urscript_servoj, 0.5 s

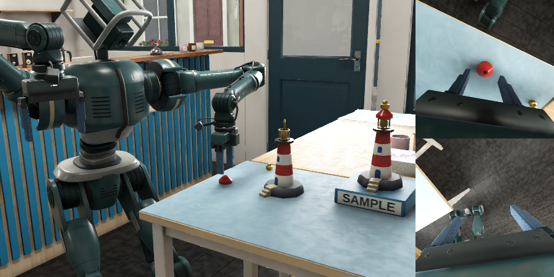R joints -20 136 30 103 -48 83 -149, 411 -298 275, 0 0 -100, 0 -100 0, 110. L joints 102 68 -111 133 87 -80 91, 328 254 56, 0 0 -100, -46 89 0, 62. Torso joints 313. Base. Camera 1436 -620 497, -78 57 -24, 59 80 -3
servoj([-0.3561, 2.3683, 0.5267, 1.7978, -0.8433, 1.4459, -2.6045]) # right
rq_move(0) # right
servoj([1.7724, 1.1921, -1.9306, 2.3137, 1.5099, -1.3952, 1.5898]) # left
rq_move(111) # left
set_torso([0.313])
set_base([0.000, 0.000, 0.0000])

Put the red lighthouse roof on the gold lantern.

servoj([1.6731, 1.1702, -1.9738, 2.2884, 1.3966, -1.3148, 1.6081]) # left
